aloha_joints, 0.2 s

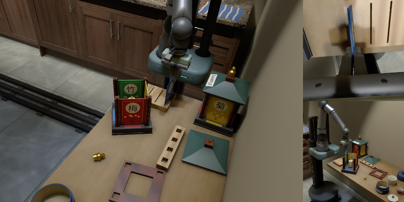R joints 30 5 52 138 -6 39 26, 331 112 124, 0 0 -100, 1 -100 0, 2. Torso joints 496. Camera 1120 321 686, -71 -27 -65, -41 91 8
[0.519, 0.083, 0.910, 2.411, -0.096, 0.685, 0.454, 0.02, 0.496]

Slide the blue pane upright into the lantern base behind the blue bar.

[0.521, 0.079, 0.910, 2.410, -0.090, 0.687, 0.448, 0.00, 0.496]
